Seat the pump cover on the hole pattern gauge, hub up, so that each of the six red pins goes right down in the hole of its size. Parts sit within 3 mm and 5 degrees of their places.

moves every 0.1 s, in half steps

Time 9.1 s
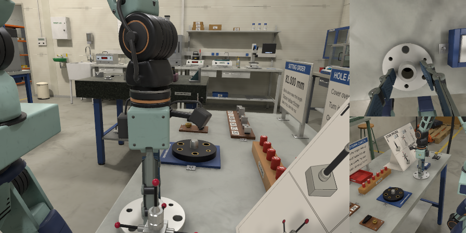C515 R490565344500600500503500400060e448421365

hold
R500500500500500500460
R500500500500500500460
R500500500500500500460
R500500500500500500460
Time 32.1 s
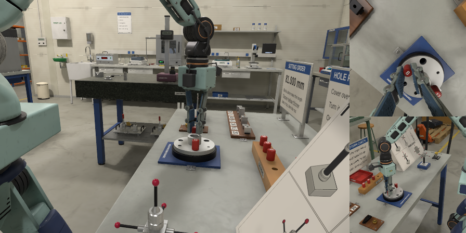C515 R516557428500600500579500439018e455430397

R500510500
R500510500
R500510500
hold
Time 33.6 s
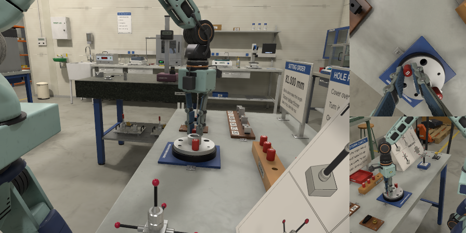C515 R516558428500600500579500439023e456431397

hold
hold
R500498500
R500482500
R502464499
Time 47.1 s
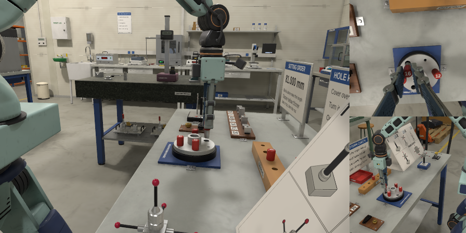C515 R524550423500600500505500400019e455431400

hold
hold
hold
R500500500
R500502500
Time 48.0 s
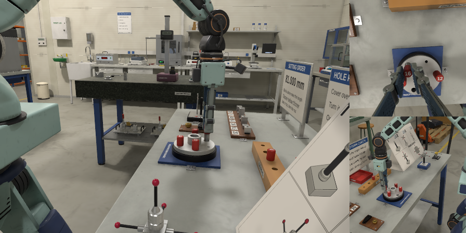C515 R525553423500600500505500400019e456432400

R500510500
R500512500
R500512500
R500510500
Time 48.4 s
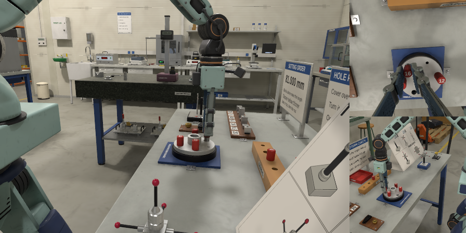C515 R525555423500600500505500400019e457433401

R500510500
R500510500
R500512500
R500512500
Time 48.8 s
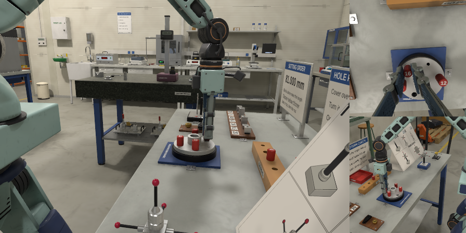C515 R525558423500600500505500400019e458434401

R500510500
R500506500
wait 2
R500500500
hold
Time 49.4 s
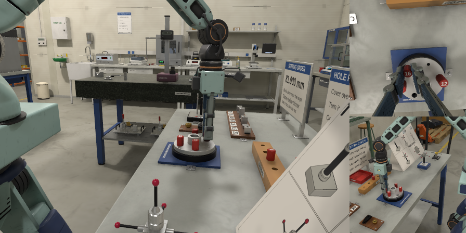C515 R525558423500600500505500400019e458434401

hold
hold
R500502500500500500510
R500502500500500500507
hold
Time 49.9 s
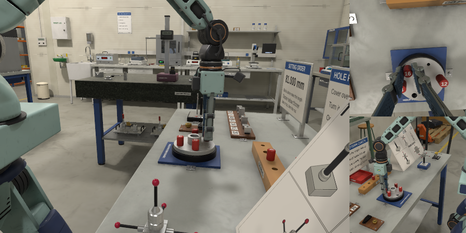C515 R525558423500600500505500400026e458434401

hold
R500492500
R500472500
R505456490
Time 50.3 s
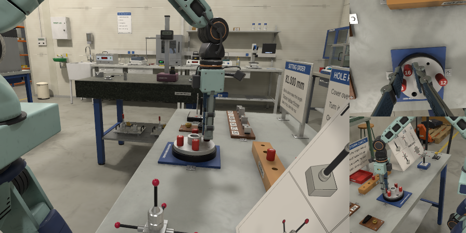C515 R525556423500600500505500400026e457433401

R517454462
R529464437500500500507
R537482419
R543494411
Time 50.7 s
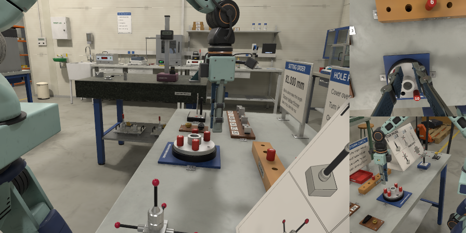C515 R530548411500600500505500400026e457431394

R542500409
R541502411
R542500409
R542500409
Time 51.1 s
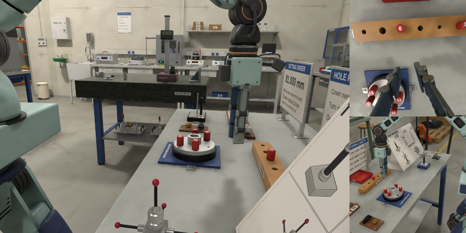C515 R539548391500600500505500400033e463434386

R542500409
R541500411
R542500409
R542502413
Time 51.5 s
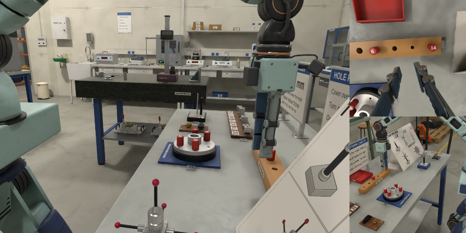C515 R549548371500600500505500400033e470439377

R539506417
R532510427
R522518454
R512520479
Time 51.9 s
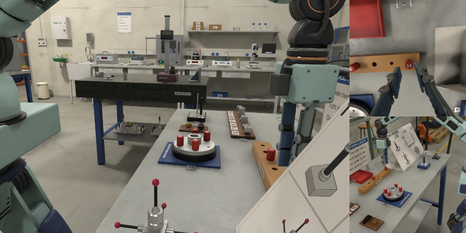C515 R555551356499600501505501400033e476446369

R504512494
hold
hold
hold
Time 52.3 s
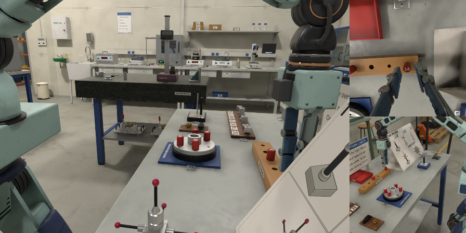C515 R556552355500600500505500400033e476446369

R499512503
R497524503
R497532503
R499530503
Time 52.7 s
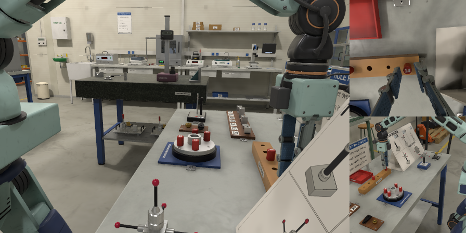C515 R555556356500600500505500400033e477448369

R500520500
R500510500
R500504500
hold
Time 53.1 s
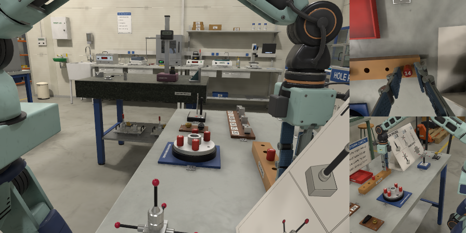C515 R555559356500600500505500400033e478449369

R500500500500500500467
hold
hold
hold
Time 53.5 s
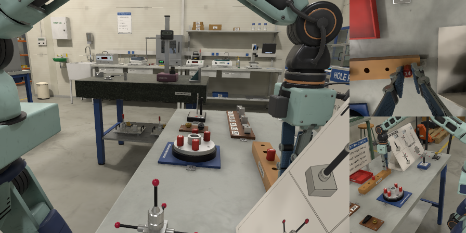C515 R555559356500600500505500400019e478449369

hold
hold
R500496500
R500472500
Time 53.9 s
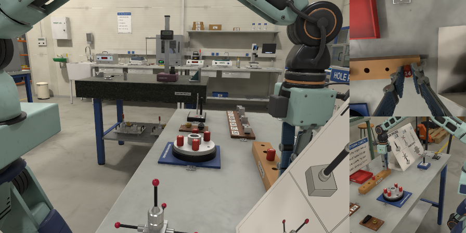C515 R555559356500600500505500400019e478449369

R499446503
R488428515
R475428532
R458448555
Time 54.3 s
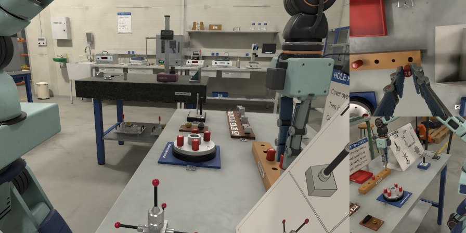C515 R553545359501600500505500400019e472441371

R445474572
R439490585
R435498586e454462546
R435500586e454466544
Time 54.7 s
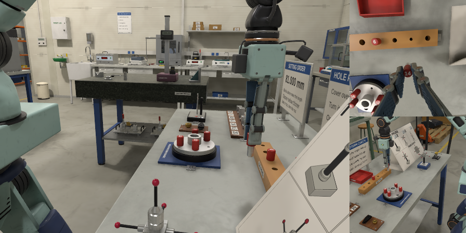C515 R540542377501600500505500400019e461431380

R435500586e455470535
R435500586
R433500587
R435500586
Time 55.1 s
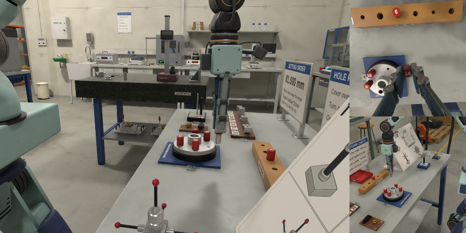C515 R525542395501600500505500400019e451424387

R437500586
R435500586
R436502584
R442514575
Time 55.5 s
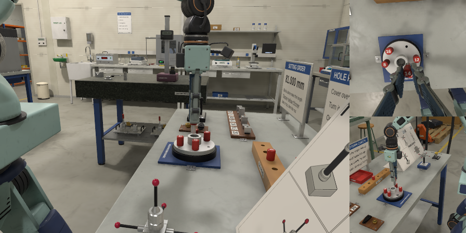C515 R511542414501600500505500400019e443421392

R452528563
R473538537
R491538512
R500522500
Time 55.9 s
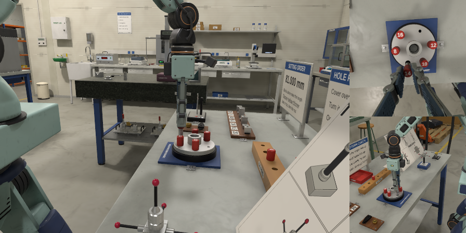C515 R505549423500600499505499400019e443422396

hold
hold
R500500500
hold
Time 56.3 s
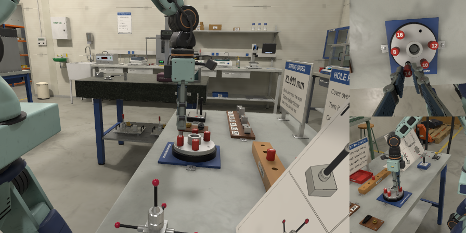C515 R505550423500600500505500400019e443422396

hold
R500502500
R500506500
R500510500
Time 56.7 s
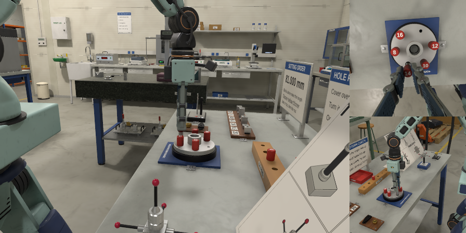C515 R505551423500600500505500400019e444423397

R499512498
R499512498
R500510500
R500510500
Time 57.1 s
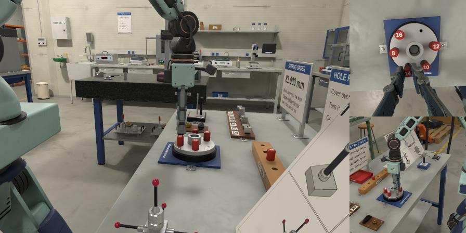C515 R505554423500600500505500400019e445424397

R500510500
R500512500
R500512500
R500512500
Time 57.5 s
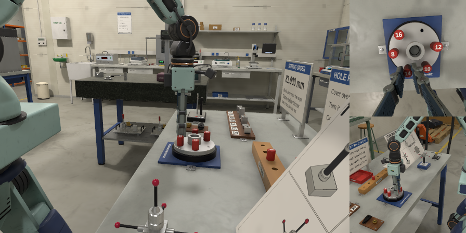C515 R505556423500600500505500400019e446425398

R500510500
R500510500
R500510500
R500508500
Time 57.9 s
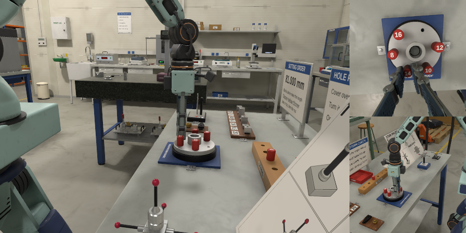C515 R505558423500600500505500400019e447425399

hold
hold
R500500500
hold
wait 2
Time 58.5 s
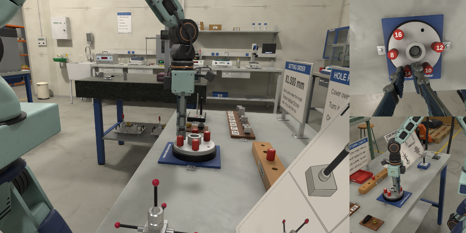C515 R505558423500600500505500400019e447425399

R500500500500500500510
R500500500500500500507
hold
hold
R500496500
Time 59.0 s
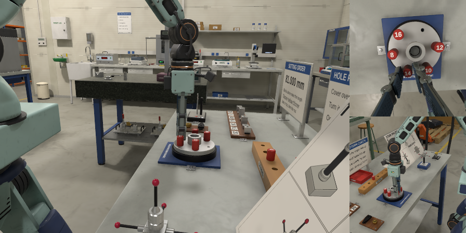C515 R505558423500600500505500400026e447425399

R500476500
R507458495
R532454482500502500500
R561462468500504500507
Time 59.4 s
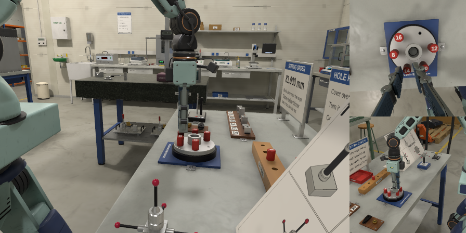C515 R508551421501600500504500400026e445423396

R579480460
R586494455500504500500
R587500453500504500500
R589500452500504500500
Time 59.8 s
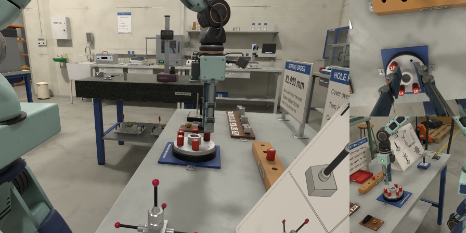C515 R526548412500600500501500400033e455429393

R589500452500504500500
R590502454499504498500
R588502454499504498500
R586500455499504498500
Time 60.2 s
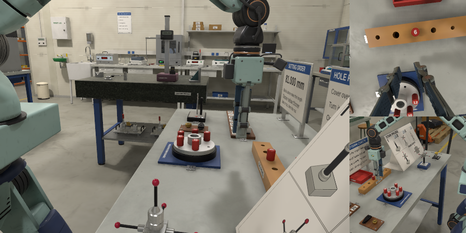C515 R545548402499600500498500400033e467439390

R584504456499504498500
R572510462
R546518475
R523522488501502497500
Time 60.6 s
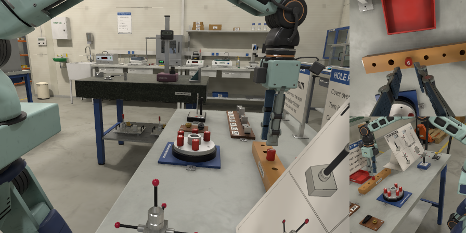C515 R560550394499600500497500400033e478451387

R508514497
R502504499
hold
hold
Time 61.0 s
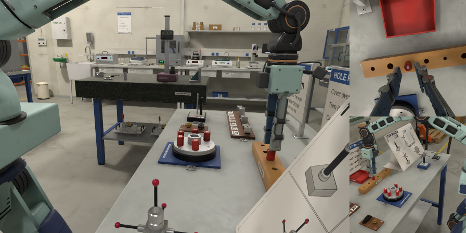C515 R561552393500600500496500400033e478452386

R502510499
R501522497
R501532497
R502530499
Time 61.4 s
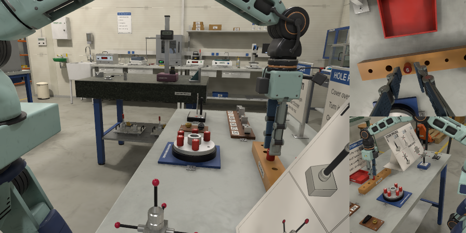C515 R561556393500600500496500400033e479454386

R500522500
R500510500
R500502500
hold
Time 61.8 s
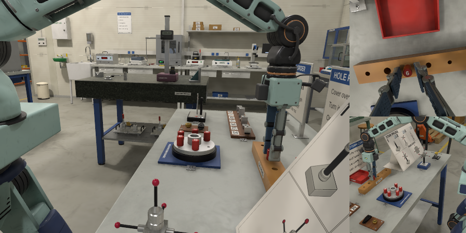C515 R561559393500600500496500400033e480455386

R500502500500500500467
hold
R500500500
hold
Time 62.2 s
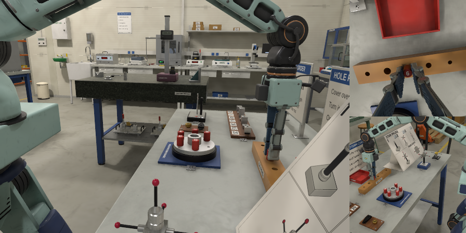C515 R561559393500600500496500400019e480455386

hold
hold
R500496500
R500476500
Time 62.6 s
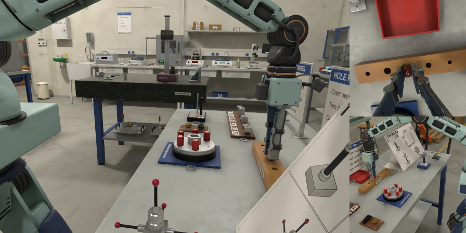C515 R561559393500600500496500400018e480455386

R498452501
R489432504
R474430511
R451446523
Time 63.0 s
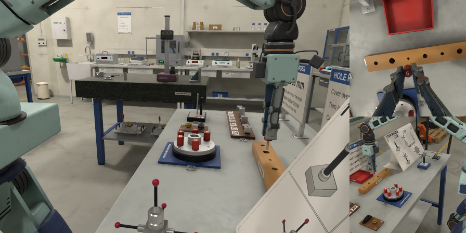C515 R558545394501600500496500400018e475447386

R427468534
R415486540
R411494542499500503500
R411500542
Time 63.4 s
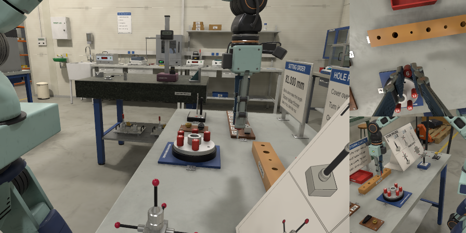C515 R539542403501600500496500400018e462434389

R413504541
R425518535
R442532527
R469538515
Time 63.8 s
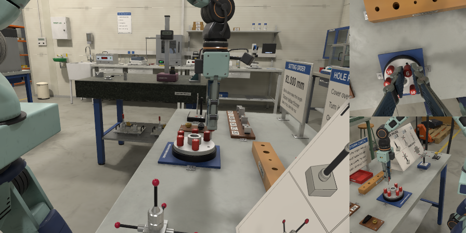C515 R524547410500600499496499400018e453427392

R491532505
R500520500
hold
R500500500
hold
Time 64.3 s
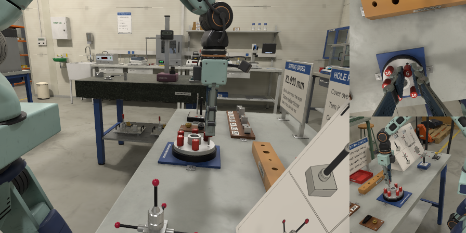C515 R524550410500600500496500400018e455428393

hold
R501504502e499502509
R501506502
R501510502
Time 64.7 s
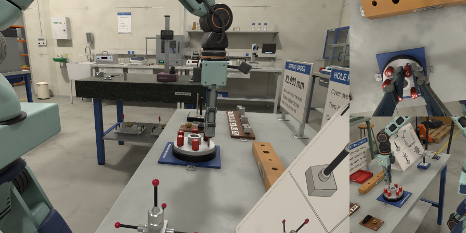C515 R524551410500600500496500400018e455429394

R500510500
R500512500
R500512500
R500512500
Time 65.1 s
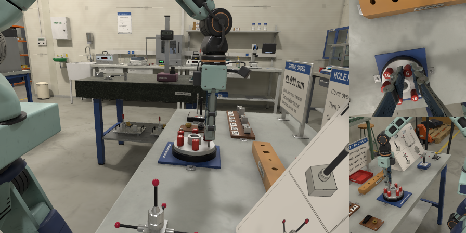C515 R524554410500600500496500400018e456430394

R500512500
R500510500
R500510500
R500510500
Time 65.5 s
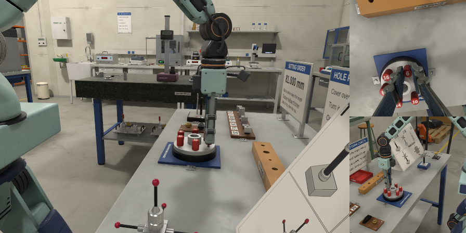C515 R524556410500600500496500400018e457431395

R500512500
R500512500
R500512500
R499510498
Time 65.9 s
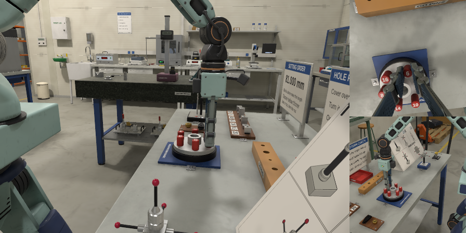C515 R524558410500600500496500400018e458432395

hold
hold
R502500499500500500500
hold
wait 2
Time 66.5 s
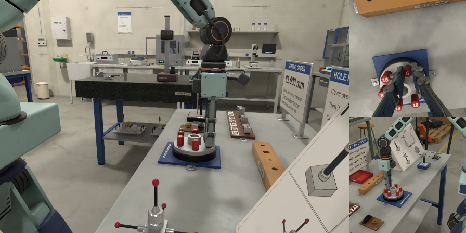C515 R524558410500600500496500400018e458432395

R500502500500500500510
R500502500500500500508
hold
hold
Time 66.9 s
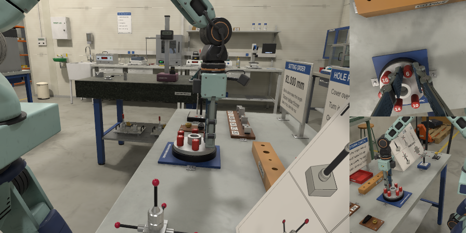C515 R524559410500600500496500400026e458432395

R500494500
R500476500
R497456499
R495436498
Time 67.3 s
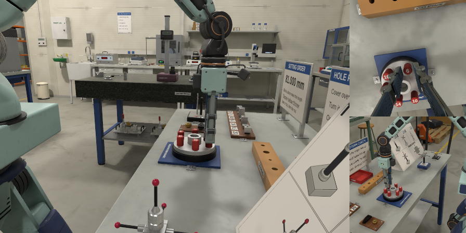C515 R524554410500600500496500400026e456430394

R490424497500500500534
R479424495
R469436490
R470454492
